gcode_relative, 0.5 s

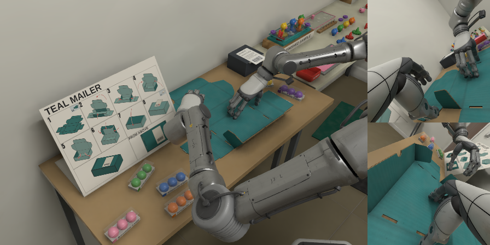R 618 -59 14, 13 1 -99, 13 99 3, 104, tips 8 -13 132, 23 111 135, 5 111 134, -11 113 131. L 677 149 88, 35 -47 -81, -46 67 -59, 61, tips 12 -12 134, 25 -89 136, 6 -90 135, -11 -91 131. Base. Camera -4 819 916, 55 -49 -68, -66 -75 0

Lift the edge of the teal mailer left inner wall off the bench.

T1 G91 G1 X-0.3 Y0.4 Z0.3
T2 G91 G1 X-39.7 Y40.6 Z2.7 A-0.1 B0.2 C-17.9 S61.2
